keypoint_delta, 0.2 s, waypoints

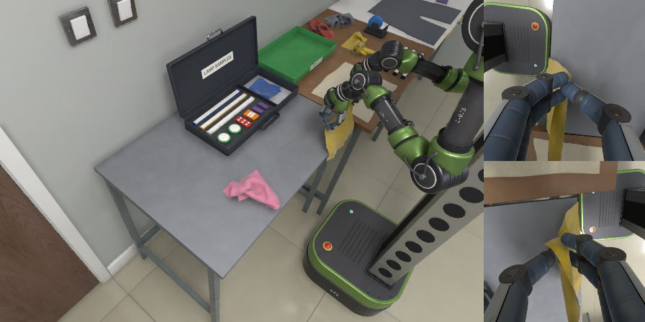R 504 816 1025, 3 100 -3, 77 -4 -63, 0, tips 0 -6 147, 12 5 148, -12 5 147. L 374 816 864, 3 100 -2, -78 4 62, 0, tips 0 6 146, 12 -4 147, -12 -5 148. Base. Camera 1761, 4 77 63, 100 -5 0

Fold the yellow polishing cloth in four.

R475507520496499503503499498t500513493i500488494m500490495 L474507520500499501500499501t500488494i500510496m500511495 B500500500
